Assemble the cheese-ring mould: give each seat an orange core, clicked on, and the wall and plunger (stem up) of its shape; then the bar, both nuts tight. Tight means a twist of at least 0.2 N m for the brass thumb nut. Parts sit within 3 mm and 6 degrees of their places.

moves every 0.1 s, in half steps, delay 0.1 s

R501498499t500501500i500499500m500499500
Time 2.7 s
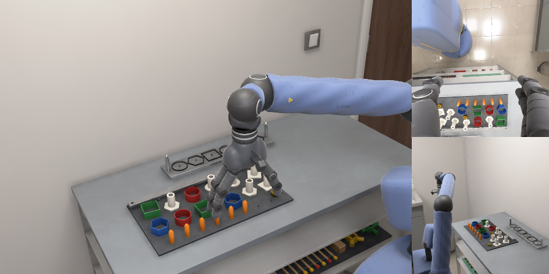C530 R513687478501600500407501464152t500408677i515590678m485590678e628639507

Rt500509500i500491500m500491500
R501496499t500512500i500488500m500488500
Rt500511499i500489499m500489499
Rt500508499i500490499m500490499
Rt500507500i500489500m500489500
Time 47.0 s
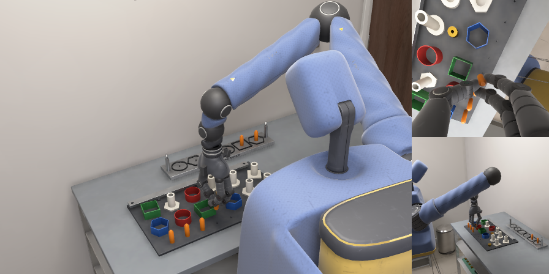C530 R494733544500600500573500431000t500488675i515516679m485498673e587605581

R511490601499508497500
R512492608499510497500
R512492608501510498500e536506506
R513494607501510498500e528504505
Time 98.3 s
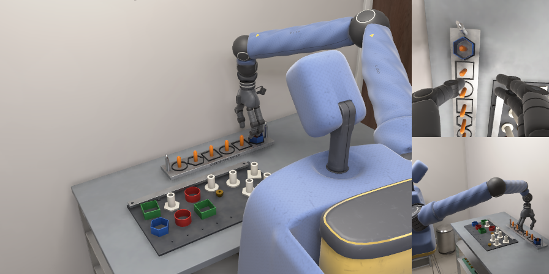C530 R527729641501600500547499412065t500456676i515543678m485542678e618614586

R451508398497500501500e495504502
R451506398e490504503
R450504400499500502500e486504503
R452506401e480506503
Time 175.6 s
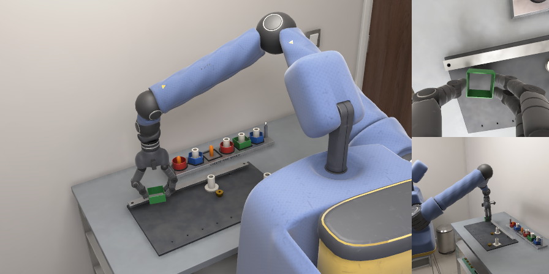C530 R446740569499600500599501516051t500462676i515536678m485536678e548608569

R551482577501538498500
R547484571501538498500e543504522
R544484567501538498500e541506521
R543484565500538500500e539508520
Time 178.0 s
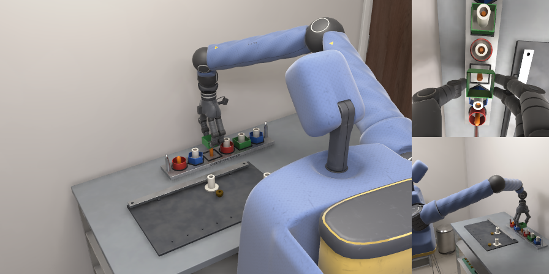C530 R492735641500600500547500412051t500462676i515536678m485536678e585619587

hold
R497496497
hold
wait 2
R499512497
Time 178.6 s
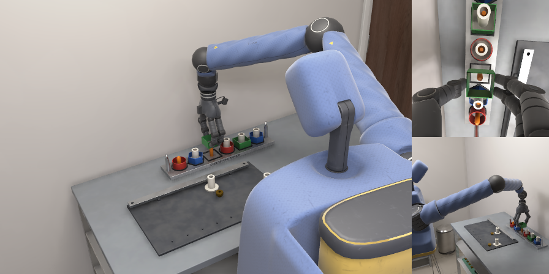C530 R492735640500600500547500412051t500462676i515536678m485536678e584619586

R498526499
R498542499501500498500
R498548499
R497542497
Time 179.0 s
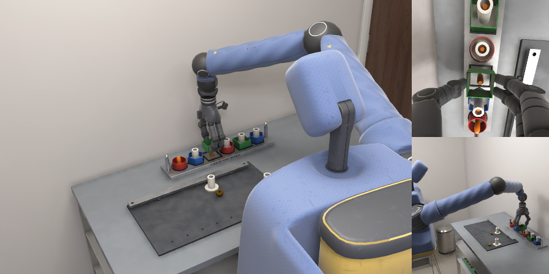C530 R492743641501600500547500412051t500462676i515536678m485536678e583624588

R497528497
R500516496
R500510496
hold
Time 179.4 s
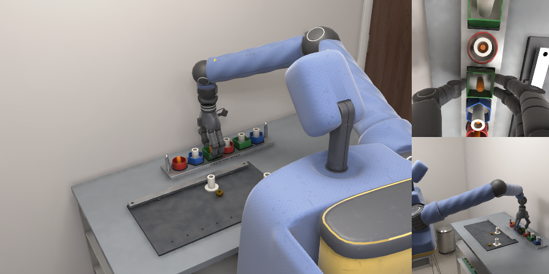C530 R492748641501600500547500412051t500462676i515536678m485536678e583627589

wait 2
R499500497t500507499i500494499m500494499
Rt500502500i500498500m500498500
Rt500499500i500501500m500501500
Rt500498500i500502500m500502500
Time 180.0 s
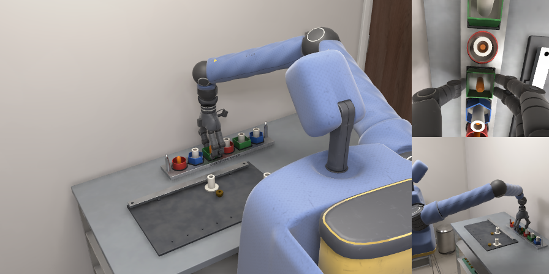C530 R492748641501600500547500412052t500462676i515537678m485537678e583627589

Rt500497500i500503500m500503500
R501496498t500496500i500504500m500504500
R501482498t500496500i500505500m500504500
R499462497
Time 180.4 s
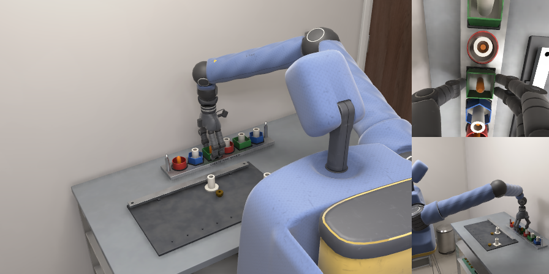C530 R492748641501600500547500412060t500458676i515540678m485540678e583627589

R500442496i500502500m500502500e494470489
R506432490500498500500t500504500i500496500m500496500
R519442473t500512500i500488500m500488500
R537462457500496500500i500488500
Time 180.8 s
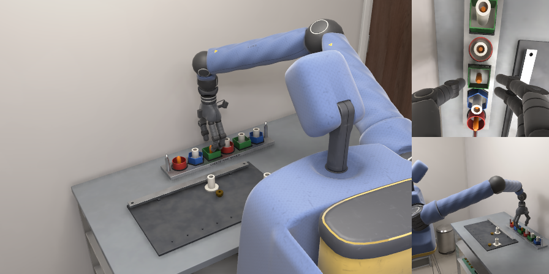C530 R494736638501600501548500412056t500460676i515539678m485538678e587618587

R555482438t500503500i500498500m500499500
R567494426498494499500t500503499i500497499m500497499
R570498418498494499500t500503500i500497500m500497500e587486498
R570498418498494499500t500503500i500497500m500497500e584486495
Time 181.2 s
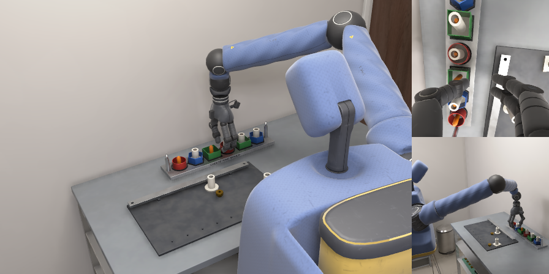C530 R507734624500600501551501414042t500467676i515532678m485532677e605614586

R570496418498494499500t500505499i500496499m500496499e585490493
R570498418498494499500t500502500i500498500m500498500e583496493
R572498417498494499500e579498491
R572498419498494499500t500504500i500496500m500497500e580498489
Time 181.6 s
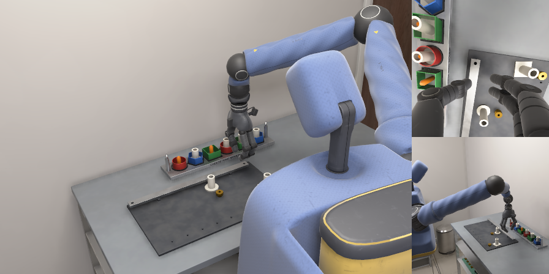C530 R521734609500600502555501416036t500471676i515529677m485529677e619612585

R570498418497494501500t500500501i500500501m500500501e579500487
R567498419497494501500t500504499i500497499m500497499e575502485
R561500430498496499500t500498501i500501501m500501501e564504487
R549504442e549508490
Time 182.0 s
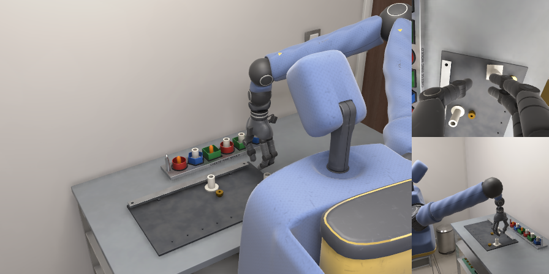C530 R536734592499600501558502419032t500473676i515527678m485527677e637610581

R529512464496498498500
R511518483
R502514494
hold
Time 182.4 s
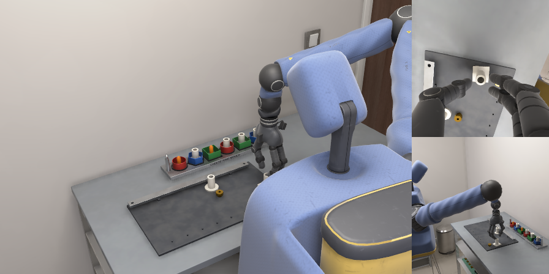C530 R542737586499600500559500419035t500471677i515528679m485529678e644612580

hold
hold
R497512497
R495526496501498498500t500505500i500495500m500495500
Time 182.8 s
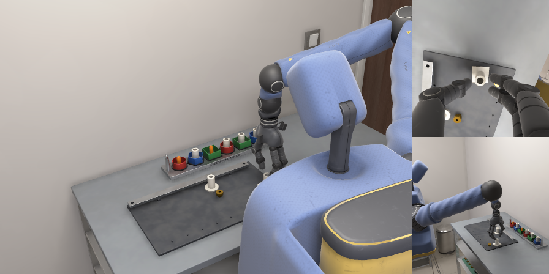C530 R542738586500600500559500419035t500471677i515528679m485529678e643613581

R495532496t500506500i500494500m500494500
R497526497t500506500i500494500m500494500
R499514497t500506500i500494500m500494500
Rt500506500i500494500m500494500
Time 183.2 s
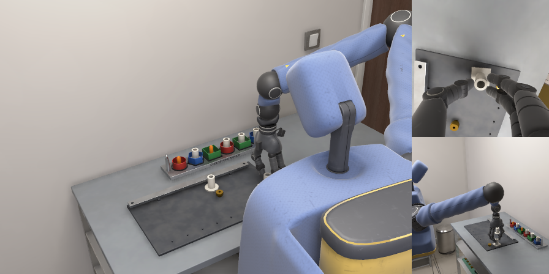C530 R541744586500600500560500420022t500477677i515522679m485522679e641616583

Rt500506500i500494500m500494500
Rt500500499i500499499m500494499
Rt500504498i500496498m500498499
Rt500508497i500493497m500496498
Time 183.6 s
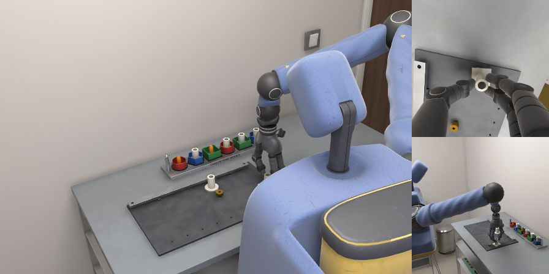C530 R541744585500600500560500420018t500478677i515520679m485518679e641616583

Rt500510497i500493498m500496498
Ri500493498
hold
Rm500495498
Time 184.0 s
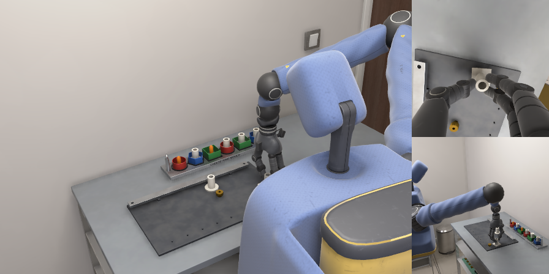C530 R541744585500600500560500420016t500481677i515520679m485518678e641616583

R499494497
R498482499
R495468502e501482492
R480458518
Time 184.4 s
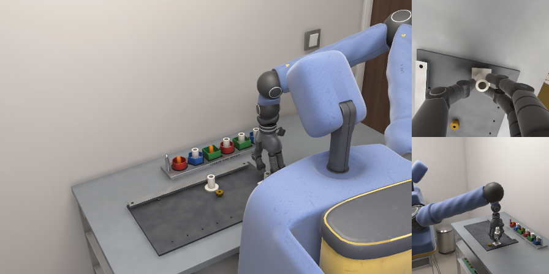C530 R541742586500600500560500420016t500481677i515520679m485518678e642616583

R464456535500502500500
R447464556500504500500
R434474573499506497500e433492512
R425480580499506497500t500509497i500491497e419496515
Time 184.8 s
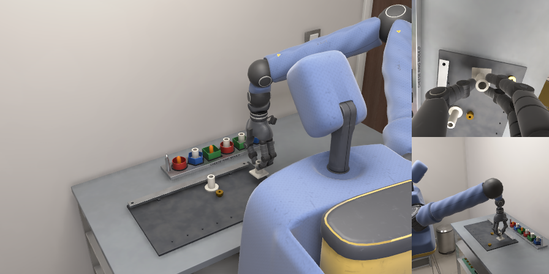C530 R531734598501600499558499418016t500481677i515520679m485518678e631611583

R425480580500506500500m500494498e417500512
R427478580500506500500t500511496i500490497m500493498e418502510
R427478578500506500500e415504509
R425478578500506500500
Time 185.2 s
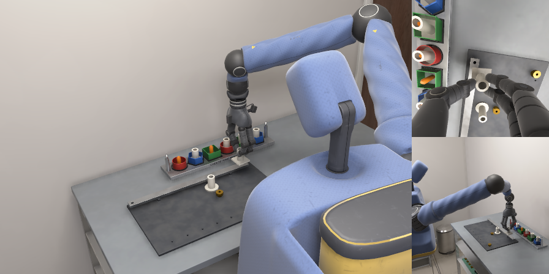C530 R517730613502600497554497416015t500481677i515520678m485518678e618610584

R427480578501506498500t500510496
R427480580501506498500
R428482577502506501500
R438488568502504501500
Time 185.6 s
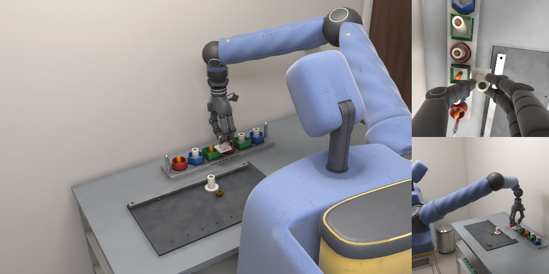C530 R499726633502600495550495414015t500481677i515520679m485518678e592613585

R450494555502504501500e418518495
R468508532
R486518514
R499514504t500509497i500491497m500494498
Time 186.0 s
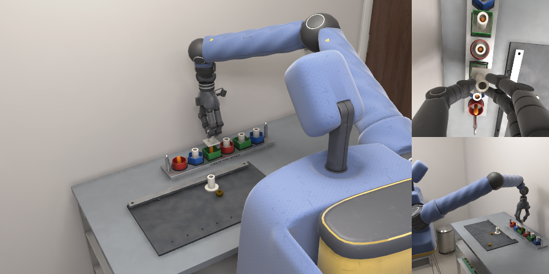C530 R491728641502600495548495413015t500481677i515520679m485518678e580616584

Rt500507498i500492498m500495499
Rm500495498
hold
R497498497t500508497
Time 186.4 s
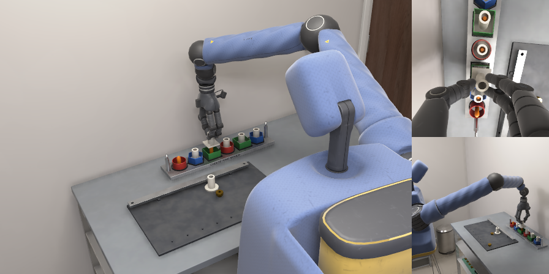C530 R491729641502600496548496413016t500480677i515519679m485517678e580616585

R496500498501498498500
R496504498
R496502498503498499500
R499502497
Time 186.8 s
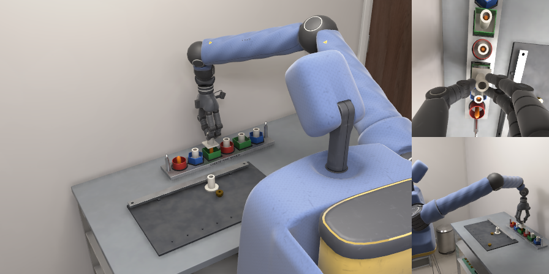C530 R491730641503600496549496413016t500480677i515519679m485518678e579617584

R501508498
R501518498
R499522497
R499522497
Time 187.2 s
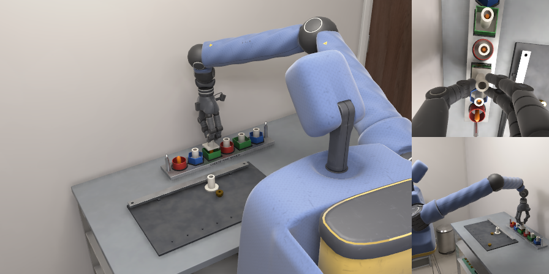C530 R491733642503600497550496413016t500480677i515520679m485518678e579619585

R499522497
R499522497
R499522497500500500500
R499522497
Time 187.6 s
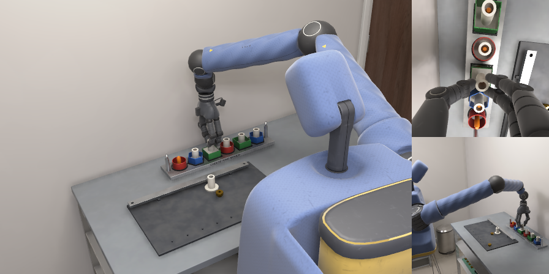C530 R491739642503600497550496413016t500480677i515520679m485518678e579622586

R499520497
R500514496
R500506496
hold
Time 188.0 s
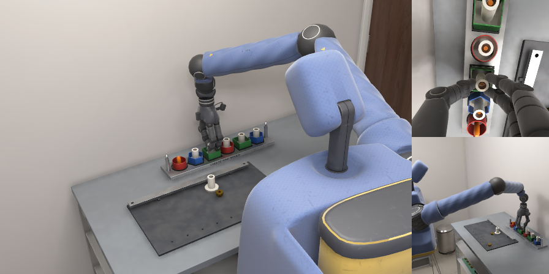C530 R491742641503600497550496413016t500481677i515519679m485518678e579624587

hold
Rt500504499i500496499m500498500
R499500497t500501500i500499500m500499500
Rt500498500i500502500m500502500
Rt500497500i500503500m500503500
Rt500496500i500504500m500504500
R499496497t500492500i500507500m500508500
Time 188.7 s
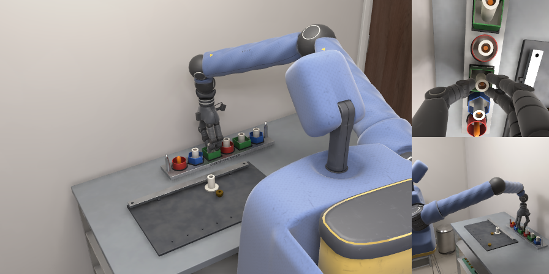C530 R491743641503600497550496413019t500479677i515522679m485519678e579624587

R499482497t500490500i500508499m500508500
R500468496t500489500i500508499m500506500
R500454485t500496500i500503499
R498450469t500501500i500499500
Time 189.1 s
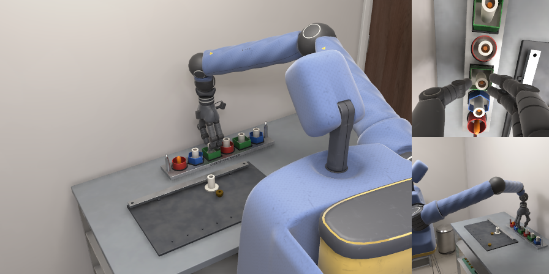C530 R491739641503600497550496413038t500468677i515530678m485528678e580621586

R497464443i500498500
R499484418502502501500e533482498
R499498402e536490502
R497498395501502503500e533492503
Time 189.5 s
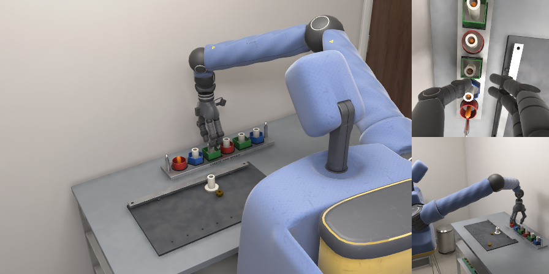C530 R491733628502600498549498413036t500470677i515528678m485528678e587616586

R497498395
R498498393
R497500395499502502500
R498500398
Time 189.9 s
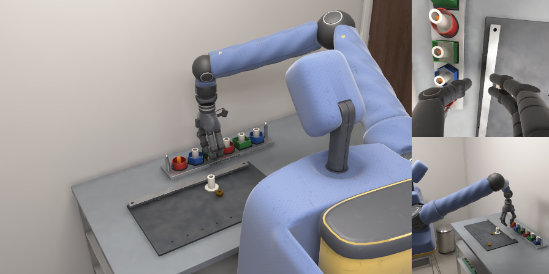C530 R491733605501600500548499412035t500470677i515528678m485528678e594614586

R500502409500502500500e506500500
R497506428500500500500
R496514455
R498520478
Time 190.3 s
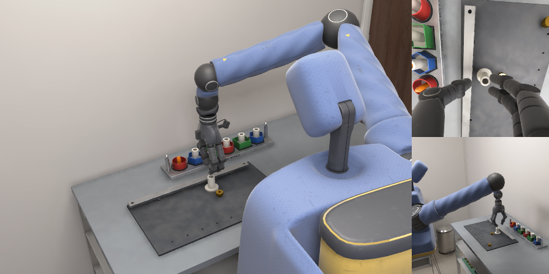C530 R491734589500600501547501412035t500470677i515528678m485528678e594613585

hold
R500502496
hold
R499498497
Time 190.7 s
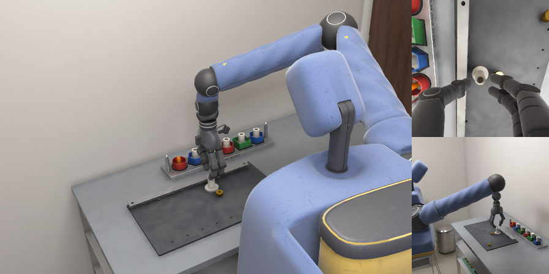C530 R491737587500600500548500412035t500470677i515528678m485528678e594615586

hold
hold
hold
R500498500
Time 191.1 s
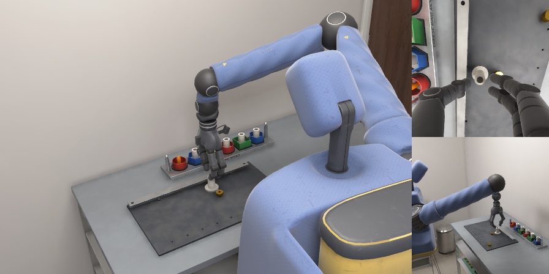C530 R491737587500600500548500412035t500470677i515528678m485528678e594615586

hold
R499498497
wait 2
R498512499
R498526499t500505500i500496500m500495500
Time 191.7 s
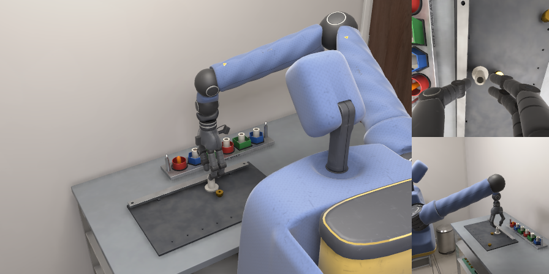C530 R491737587500600500548500412035t500470677i515528678m485528678e594616587

R498532499i500495500
R498528499t500505500i500495500m500495500
R499516497t500505500i500495500m500495500
Rt500505500i500495500m500495500
